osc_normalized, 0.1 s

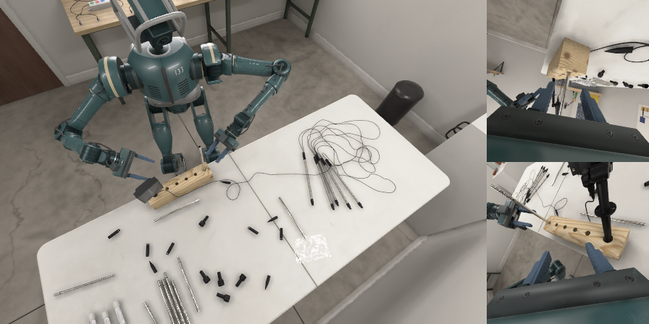R 452 -154 900, 20 76 -62, 76 -52 -39, 67. L 432 125 859, 44 -76 -47, 87 50 0, 50. Base. Camera 975 74 1770, -46 17 -87, 27 96 4

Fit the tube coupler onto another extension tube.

[0.015, -0.120, -0.034, -0.061, 0.150, -0.124, -0.14, 0.000, 0.000, 0.000, 0.000, 0.000, 0.000, 0.09, 0.000, 0.000, 0.000]
